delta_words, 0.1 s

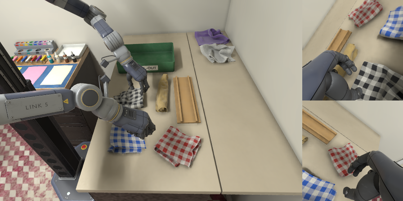R -76 514 384, -1 99 10, 100 1 2, 32, tips 15 23 125, 24 70 126, 6 70 125, -10 41 66, -22 40 59. L -104 568 666, -6 100 5, -85 -8 52, 37, tips 15 -21 124, 23 -73 125, 6 -73 125, -10 -40 66, -22 -39 60. Base. Camera 641, -5 70 72, 100 7 0

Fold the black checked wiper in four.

R right 0 close 1t500499499i500500500m500501500r500500500l500500500 L right 4 down 3 away 4 ccw 8 tipright 1 open 1t500500500i500500500m500500500r500500500l500500499
